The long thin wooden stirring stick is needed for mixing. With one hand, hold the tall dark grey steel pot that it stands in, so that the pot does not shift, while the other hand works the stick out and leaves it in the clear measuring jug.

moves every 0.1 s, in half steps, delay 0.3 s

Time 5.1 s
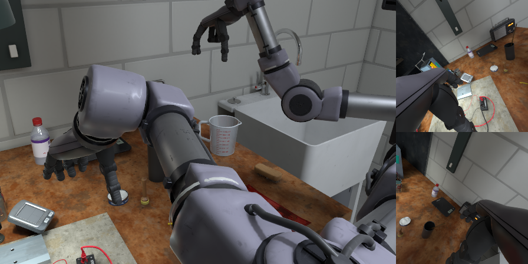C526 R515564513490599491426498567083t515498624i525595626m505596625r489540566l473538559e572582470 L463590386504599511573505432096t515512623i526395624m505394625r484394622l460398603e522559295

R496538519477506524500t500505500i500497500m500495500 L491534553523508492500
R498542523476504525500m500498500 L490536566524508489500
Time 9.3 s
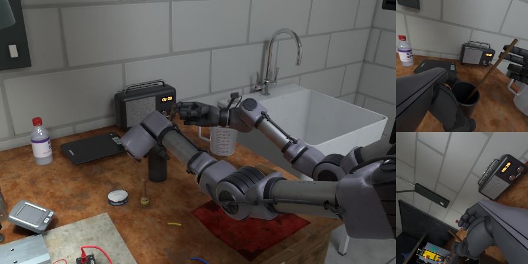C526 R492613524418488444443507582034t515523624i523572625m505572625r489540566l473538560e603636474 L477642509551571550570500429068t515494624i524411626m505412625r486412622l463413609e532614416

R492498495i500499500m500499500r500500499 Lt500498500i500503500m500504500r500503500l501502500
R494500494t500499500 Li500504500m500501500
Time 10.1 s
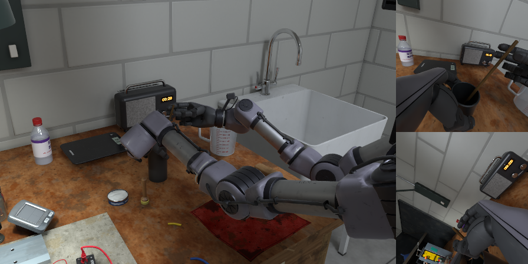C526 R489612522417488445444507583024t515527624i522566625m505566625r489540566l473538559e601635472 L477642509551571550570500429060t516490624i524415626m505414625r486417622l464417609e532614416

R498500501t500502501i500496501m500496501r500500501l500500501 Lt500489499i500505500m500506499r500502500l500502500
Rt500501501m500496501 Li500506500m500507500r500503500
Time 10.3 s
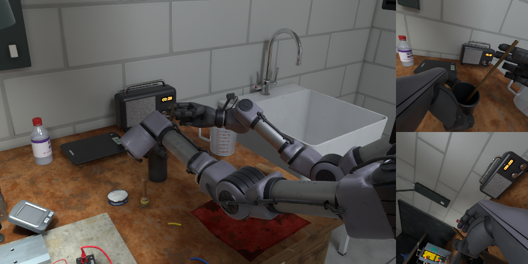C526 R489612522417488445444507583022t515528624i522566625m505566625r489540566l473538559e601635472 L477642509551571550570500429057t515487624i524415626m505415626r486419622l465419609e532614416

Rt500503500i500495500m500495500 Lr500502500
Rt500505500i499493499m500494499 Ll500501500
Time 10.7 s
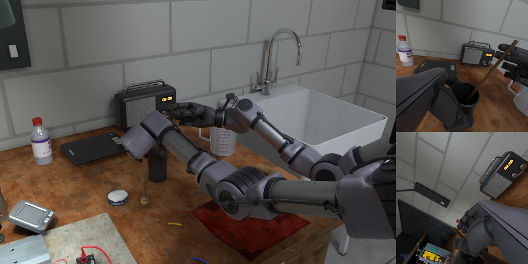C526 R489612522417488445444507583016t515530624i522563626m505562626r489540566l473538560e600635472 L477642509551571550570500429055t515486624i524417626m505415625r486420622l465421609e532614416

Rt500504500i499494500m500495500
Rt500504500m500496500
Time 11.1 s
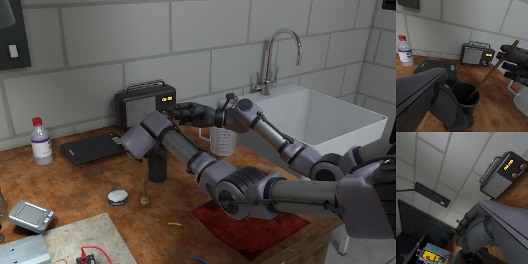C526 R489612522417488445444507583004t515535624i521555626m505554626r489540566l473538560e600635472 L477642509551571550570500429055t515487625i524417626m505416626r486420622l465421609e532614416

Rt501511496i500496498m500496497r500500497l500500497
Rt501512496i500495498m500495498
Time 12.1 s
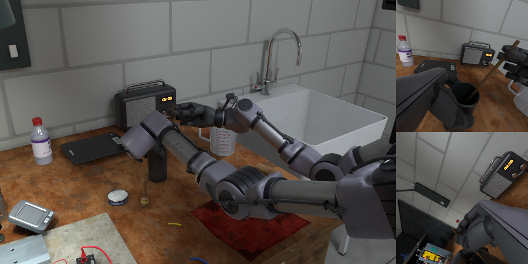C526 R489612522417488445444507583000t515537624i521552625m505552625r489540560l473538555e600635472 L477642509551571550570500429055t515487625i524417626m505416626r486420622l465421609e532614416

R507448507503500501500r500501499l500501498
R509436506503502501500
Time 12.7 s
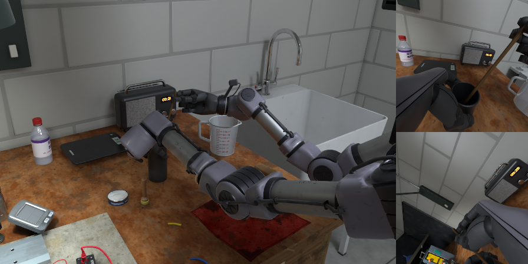C526 R490599523417488445445505583000t515537624i521552625m505552625r488542557l472539551e599632473 L477642509551571550570500429055t515487625i524417626m505416626r486420622l465421609e532614416

R512422511504500502500
R521432510507502503500
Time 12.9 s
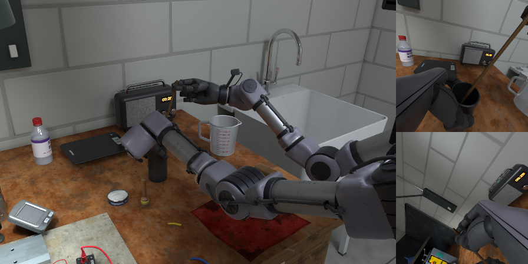C526 R491590524417488446445504584000t515537624i521552625m505552625r488542557l472539551e597630475 L477642509551571550570500429055t515487625i524417626m505416626r486420622l465421609e532614416

R533444510511502502500
R555468515520502502500
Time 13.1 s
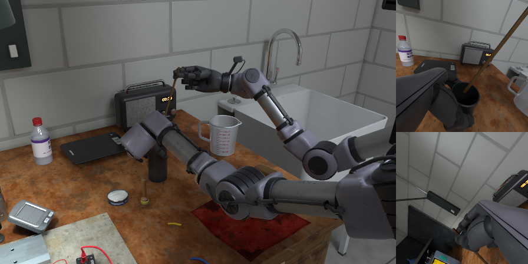C526 R492581525417489446445502584000t515537624i521552625m505552625r488542557l472539551e595627477 L477642509551571550570500429055t515487625i524417626m505416626r486420622l465421609e532614416

R576486518526500500500
R590502519529500501500
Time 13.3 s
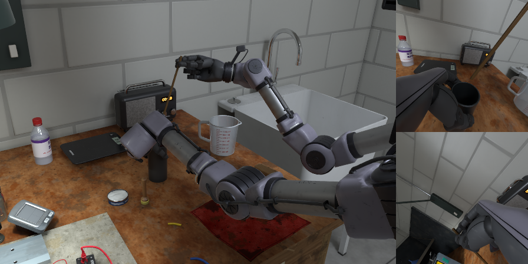C526 R495573527416489446446499584000t515538624i521552625m505552625r488542557l472539551e594624480 L477642509551571550570500429055t515487625i524417626m505416626r486420622l465421609e532614416

R597506519534500502500
R600510519536500501500
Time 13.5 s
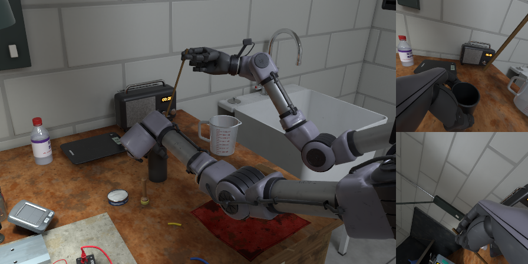C526 R500569528416492446447493584000t515538624i521552625m505552625r488542557l472539551e597625483 L477642509551571550570500429055t515487625i524417626m505416626r486420622l465421609e532614416

R601510521534500502500
R597510519533500500500
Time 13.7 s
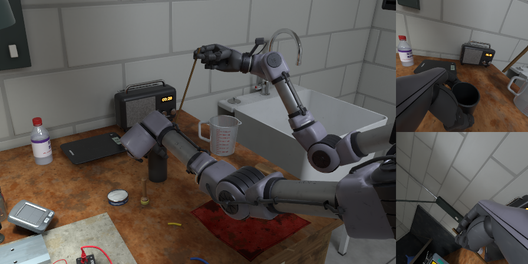C526 R510569530416498446447484583000t515538624i521552625m505552625r488542557l472539551e604628487 L477642509551571550570500429055t515487625i524417626m505416625r486420622l465421609e532614416

R596510517533500500500t502511497r500501499l500501500
R588510515529498501500
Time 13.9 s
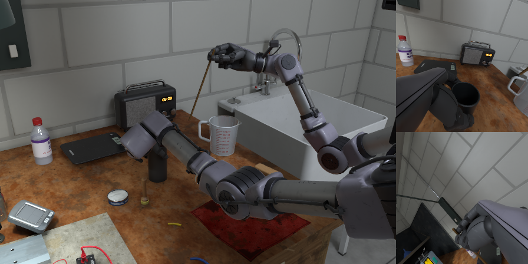C526 R521570532415506447448472581000t515538624i521552625m505552625r488542557l472539551e614632492 L477642509551571550570500429055t515487625i524417626m505416625r486420622l465421609e532614416

R572514513524498501500
R552524512517500501500
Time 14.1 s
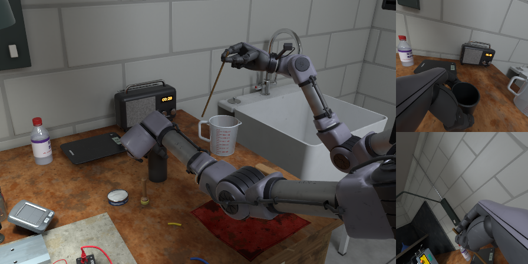C526 R532572535415512449448463577000t515538624i521552625m505552625r488542557l472539551e627633498 L477642509551571550570500429055t515487625i524417626m505416625r486420622l465421609e532614416

R530532507510500501500
R513524501
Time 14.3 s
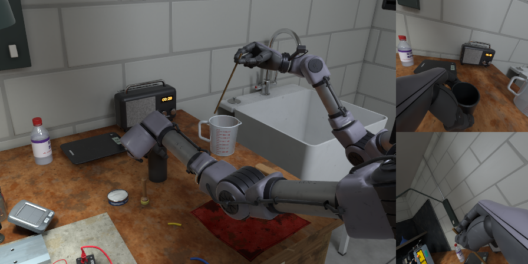C526 R541573536415518450448454572000t515538624i521552625m505552625r488543556l472540551e640633503 L477642509551571550570500429055t515487625i524417626m505416625r486420622l465421609e532614416

hold
hold
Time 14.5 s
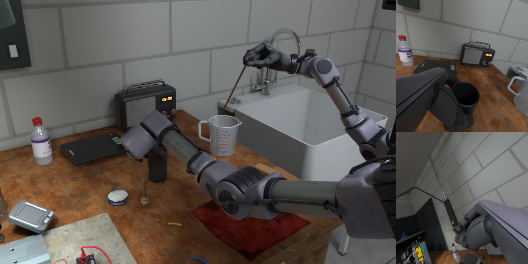C526 R548575538415522452448449569000t515538624i521553625m505552625r488543556l472540551e651632506 L477642509551571550570500429055t515487625i524417626m505416625r486420622l465421609e531614416

hold
hold
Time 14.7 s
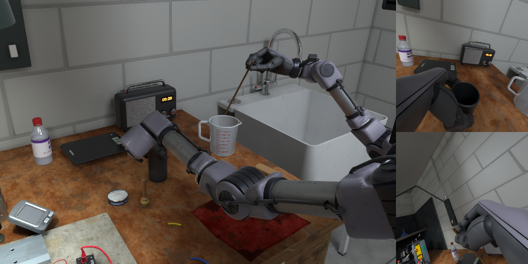C526 R549578538415522452448447567000t515538624i521553625m505552625r488543556l472540551e655632505 L477642509551571550570500429055t515487625i524417626m505416625r486420622l465421609e532614416

R499524503503500501500
R497548507
R495564508503500501500
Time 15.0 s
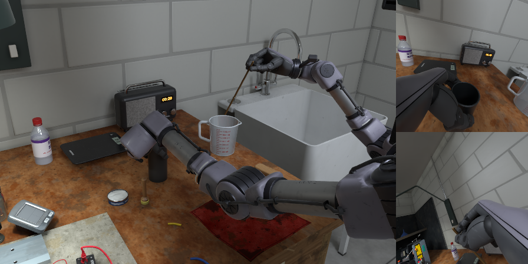C526 R549578538415522452448447567000t515538624i521553625m505552625r488543556l472540551e655632505 L477642509551571550570500429055t515487625i524417626m505416625r486420622l465421609e532614416

R495572508504500502500
R495570508
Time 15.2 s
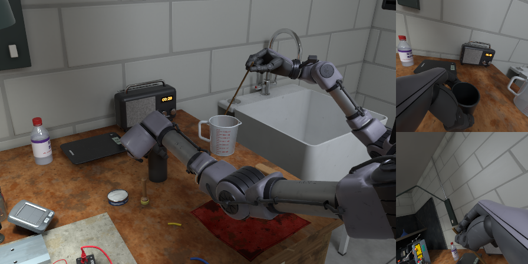C526 R549580538415523452448447567000t515538624i521553625m505552625r488543556l472540551e656632505 L477642510551571550570500429055t515487625i524417626m505416625r486420622l465421609e532614416

R495566508501500502500
R495560508501500502500
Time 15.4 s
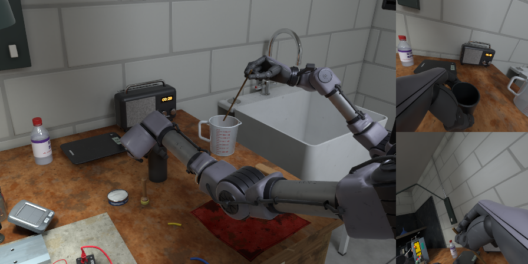C526 R549587539415523452448446566000t515538624i521553625m505552625r488543556l472540551e657634503 L477642509551571550570500429055t515487625i524417626m505416625r486420622l465421609e532614416

R497554507503500501500
R497546507503500501500
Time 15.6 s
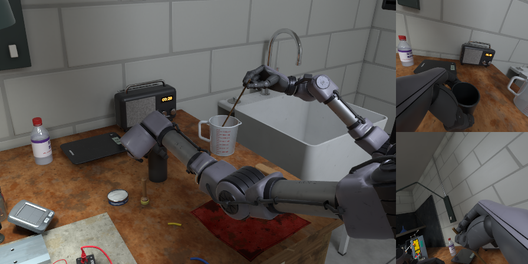C526 R548595540415522453449445566000t516538624i521553625m505552625r488543556l472540551e658636501 L477642509551571550570500429055t515487625i524417626m505416625r486420622l465421609e532614416

R496542505503500501500
R498534504
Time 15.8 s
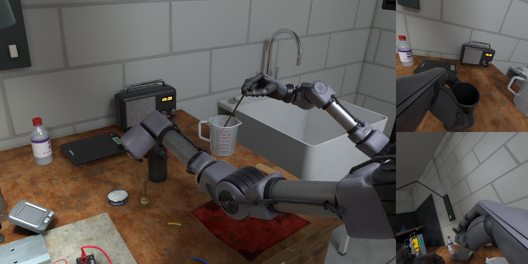C526 R548602541415522453449444566000t516538624i521553625m505552625r488543556l472540551e659638499 L477642509551571550570500429055t516487625i524417626m505416625r486420622l465421609e532614416

R499530503
R499524503500500500500
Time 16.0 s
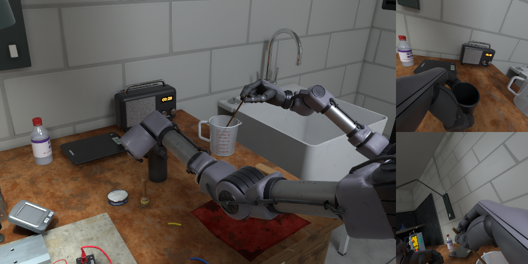C526 R547607541415522453450443565000t516538624i521553625m505552625r488543556l472540551e659638498 L477642509551571550570500429055t515487625i524417626m505416625r486420622l465421609e532614416

R498518501501500502500
hold
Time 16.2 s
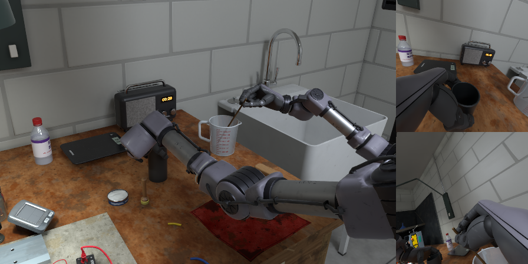C526 R547611542414522453450442565000t516538624i521553625m505552625r488543556l472540551e659639498 L477642509551571550570500429055t516487625i524417626m505416625r486420622l465421609e532614416

R500502500
hold
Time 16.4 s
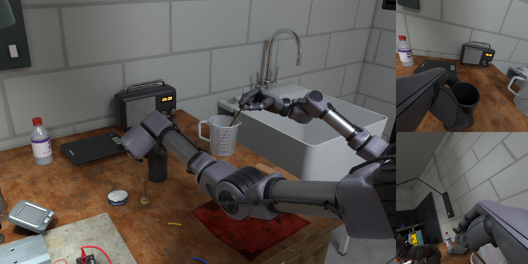C526 R547614542414522453450442565000t516538624i521553625m505552625r488543556l472540551e659639497 L477642509551571550570500429055t516487625i524417626m505416625r486420622l465421609e532614416

hold
Rt500505498i500497499m500498499 Lt500494500i500502500m500503500r500501500
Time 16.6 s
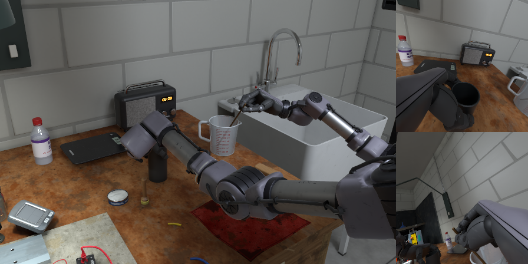C526 R547615542414522453450442564000t516538624i521553625m505552625r488543556l472540551e659640497 L477642509551571550570500429055t516487625i524417626m505416625r486420622l465421609e532614416

Rt501500500i500499500m500499500 Lt500501500i500501500m500501500r500501500
Rt500499500i500501500m500501500 Li500499500m500499500r500499500l500499500
hold
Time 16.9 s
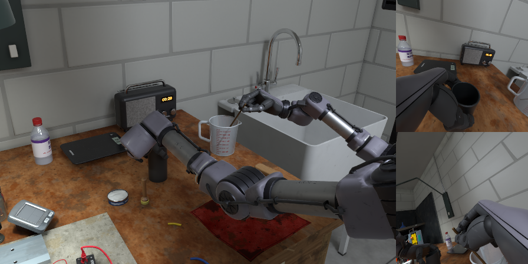C526 R547615542414522453450442564000t515538624i521553625m505552625r488543556l472540551e659640497 L477642509551571550570500429055t515487625i524417626m505416625r486420622l465421609e532614416

Rt500499500i500501500m500502500 Lt500501500i500499500m500499500r500498500l500498500
Ri500501500 Li500498500m500499500r500498500l500498500
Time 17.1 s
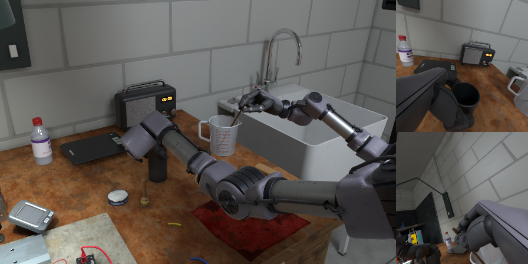C526 R547615542414522453450442564001t516536625i521553626m505552625r488543556l472540551e659640497 L477642509551571550570500429057t515488625i524417626m505415626r486420622l465421609e532614416

Rt500495500i500505500m500505500 Lt500505500i500495500m500495500r499494500l499495500
Rt500493500i501510500m500509500r500498505l500499504 Lt500509500i501492500m500492500r499490500l498490499
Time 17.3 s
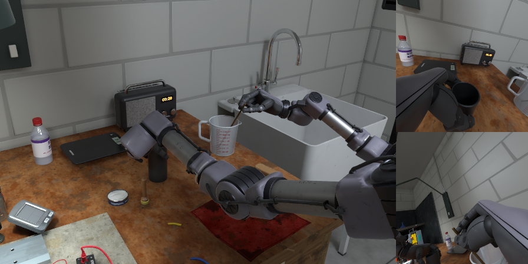C526 R547615542414522453450442564003t516536625i521554626m505553625r488543556l472540551e659640497 L477642509551571550570500429059t515489625i524416626m505414626r486419622l465421609e532614416

Rt499491500i501511500m500511500r500499505l501497505 Lt500510500i501492500m500492500r499490500l498490498
Rt499494500m500508500r500499505l501498506 Li500496500m500496500l499494499
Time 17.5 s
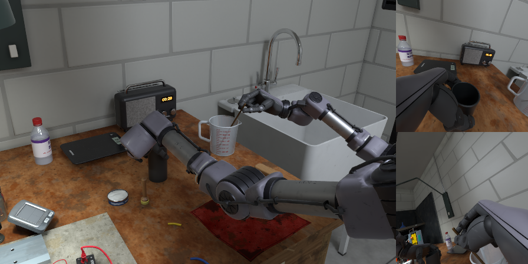C526 R547615542414522453450442564004t516535625i521555626m505554625r488543556l472540551e659640497 L477642509551571550570500429060t515489625i524414626m505414626r486418622l465419609e532614416

Rt500498500r500499505l500499504 Lm500500499
Rr500499505l500500503 Li500501500m500501500l500499500
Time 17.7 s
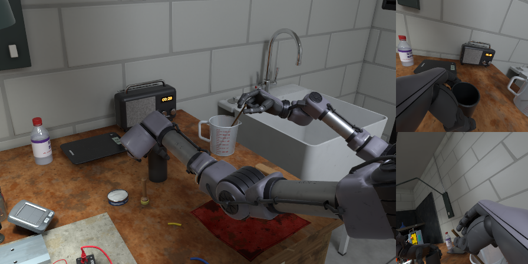C526 R547615542414522453450442564016t516530625i522561626m505561625r488542558l472539553e659640497 L477642509551571550570500429072t515495625i525409626m505408626r485411622l463412609e532614416

Rr500499504 Lm500501500
Rl500500501
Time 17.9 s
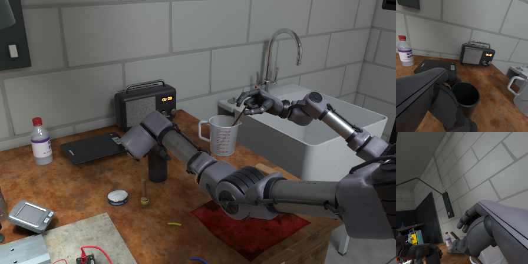C526 R547615542414522453450442564024t515526625i522566626m505566625r488541561l473538557e659640497 L477642509551571550570500429079t515500625i525406626m505405626r485407622l462408608e532614416

R509498506t500498500i500503500m500503500 L495492496t500504500i500495500m500495500r500495500l499496498
R525490513t500494500i501506500m500506500 L487478487t500508500i501492500m500492500r499492500l499494497
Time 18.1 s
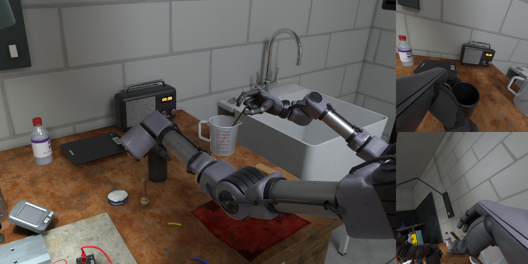C526 R547615542414522453450442564025t515526625i522567626m505566625r489541565l473538559e659640497 L477642509551571550570500429079t515500625i525407626m505406625r485407622l462407608e532614416

R540480522t500491500i501509500m500509500 L476462477t500510499i501490499m500489500r499491500l498493497
R552466529t500490500i501510500m500510500 L468448468t500508499i501493499m500492500r499492500
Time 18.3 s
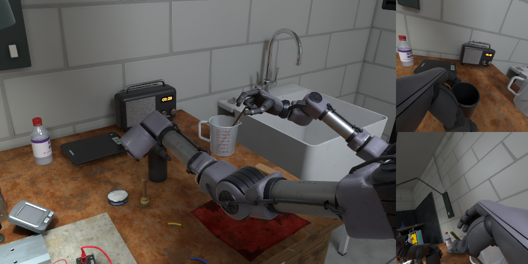C526 R547615542414522453450442564025t515527625i522567626m505567625r489540566l473538559e659640497 L477642509551571550570500429079t515500625i525407626m505406625r485406622l462407608e532614416

R555454531t500492500i501508500m500508500 L465436468l499493497
R552446529 L466430469
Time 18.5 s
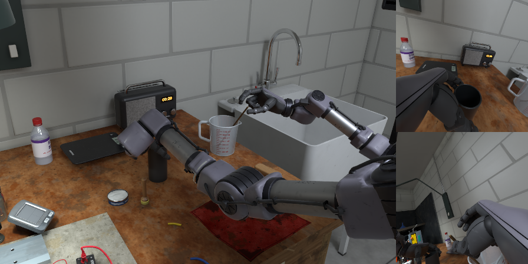C526 R550613544414522453450442564033t515523625i523571626m505571625r489540566l473538559e662638498 L475639507551571550570500429092t515507624i525400626m505400626r484400622l462405607e531614415

R541448524 L474430474
R533454519 L475428476
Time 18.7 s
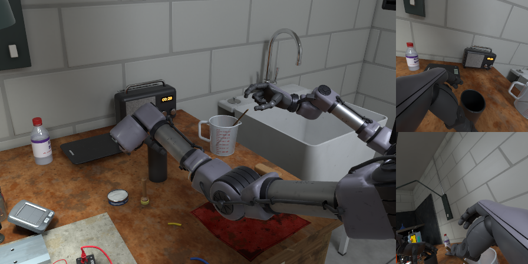C526 R556609547414522453450442564046t515517625i523578626m505578625r489540566l473538559e668634502 L471632504550571550570500429096t515511623i526396625m505395626r484395622l461401605e528613414

R525468513 L480432480
R512486507 L482444483
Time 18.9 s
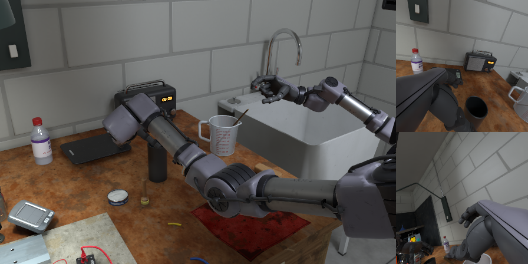C526 R562603550414522454450442564051t515514625i524580626m505580625r489540566l473538559e674627506 L468625501550571550570500429096t515512623i526396625m505394626r484394622l460398603e525610412

L487462487
L494482494
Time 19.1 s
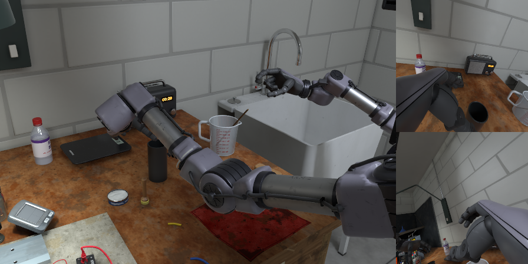C526 R565598552414522453450442564052t515513625i524580626m505580625r489540566l473538559e679622508 L465617498550571550570500429096t515512623i526396625m505394626r484394622l460398603e523607412

hold
hold
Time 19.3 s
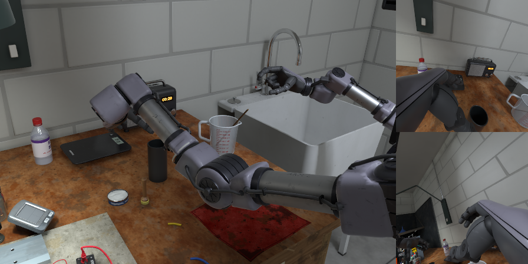C526 R566598553414522453450442564052t515513625i524580626m505580625r489540566l473538559e680620509 L463611496550571550570500429096t515512623i526396625m505394626r484394622l460398603e520604411

hold
hold
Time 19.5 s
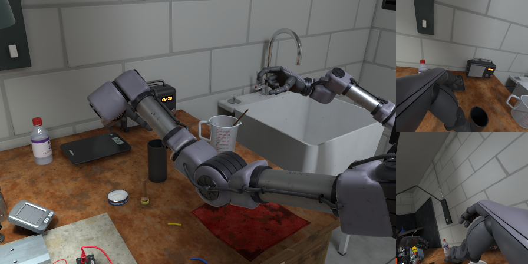C526 R566598553414522453450442564052t515513625i524580626m505580625r489540566l473538559e680620509 L463610496551571550570500429096t515512623i526396625m505394626r484394622l460398603e520602411

hold
hold
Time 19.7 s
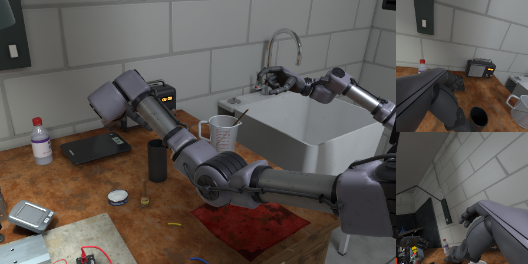C526 R566598553414522453450442564052t515513625i524580626m505580625r489540566l473538559e680620509 L463610496551571550570500429096t515512623i526396625m505394626r484394622l460398603e520602411

hold
hold
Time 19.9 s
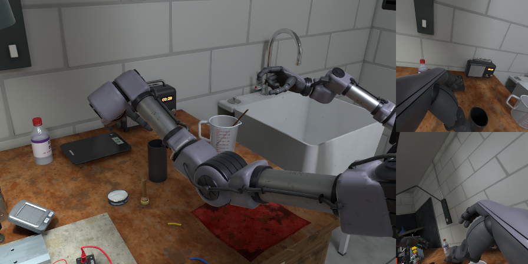C526 R566598553414522453450442564052t515513625i524580626m505580625r489540566l473538559e680620509 L463610496551571550570500429096t515512623i526396625m505394626r484394622l460398603e520602411

hold
hold
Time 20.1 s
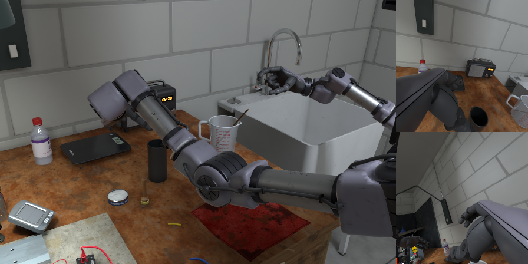C526 R566598553414522453450442564052t515513625i524580626m505580625r489540566l473538559e680620509 L463610496551571550570500429096t515512623i526396625m505394626r484394622l460398603e520602411

hold
hold
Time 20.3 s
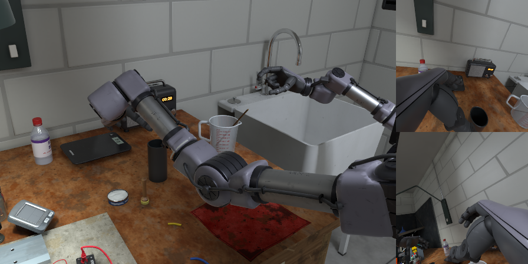C526 R566598553414522453450442564052t515513625i524580626m505580625r489540566l473538559e680620509 L463610496551571550570500429096t515512623i526396625m505394626r484394622l460398603e520602411

done
